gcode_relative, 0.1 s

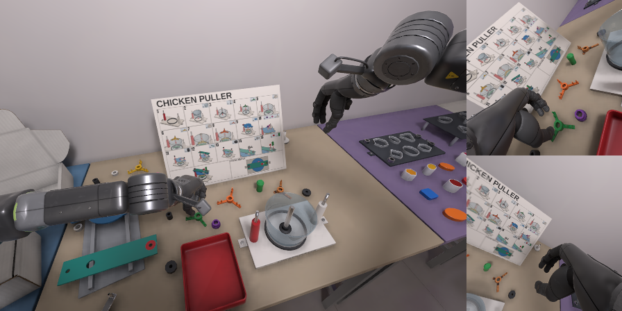R 521 -180 287, 5 1 -100, 98 18 5, 24, tips 15 27 125, 24 67 125, 6 66 126, -10 40 66, -21 39 59. L 412 144 61, 6 -1 -100, -97 23 -6, 29, tips 15 -25 124, 24 -69 125, 6 -69 125, -10 -40 66, -21 -40 60. Base. Camera 85 7 548, 75 6 -66, 8 -100 0

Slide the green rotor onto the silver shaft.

T1 G91 G1 X0.0 Y0.0 Z0.0 A0.0 B0.0 C0.0 S23.8
T2 G91 G1 X-0.9 Y-0.2 Z-4.4 A0.0 B0.0 C0.0 S29.3
